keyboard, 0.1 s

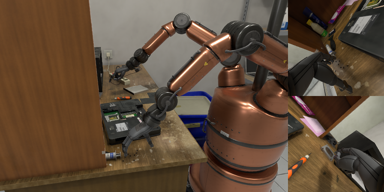R -161 391 1104, -22 98 0, -97 -22 -6, 0, tips 27 66 79, 24 92 102, 5 33 54, -9 31 49. L -20 452 553, 8 100 1, 98 -8 20, 81, tips 13 10 103, 18 -89 104, 3 -89 105, -11 -90 102. Camera 483, 0 40 92, 100 0 0

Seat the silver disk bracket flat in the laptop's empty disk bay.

R> a15 f14 s2 e1 j1
